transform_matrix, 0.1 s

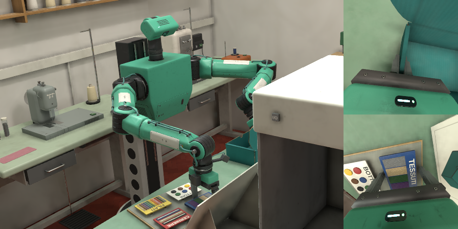R 735 -514 830, -1 -1 -100, 98 -21 -1, 101. L 646 91 831, 62 -2 -79, -3 -100 0, 9. Base. Camera 1647 -1607 1650, -65 69 -32, 74 66 -8
right matrix: 0.208 0.978 -0.010 0.735 0.978 -0.208 -0.006 -0.514 -0.008 -0.009 -1.000 0.830; gripper: 0.101
left matrix: 0.787 -0.025 0.617 0.646 -0.018 -1.000 -0.018 0.091 0.617 0.003 -0.787 0.831; gripper: 0.009
base: 0.000 0.000 0.000

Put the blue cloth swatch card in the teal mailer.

right matrix: 0.208 0.978 -0.009 0.736 0.978 -0.208 -0.007 -0.513 -0.008 -0.008 -1.000 0.826
left matrix: 0.766 -0.015 0.642 0.647 -0.005 -1.000 -0.017 0.090 0.642 0.009 -0.766 0.823; gripper: 0.000
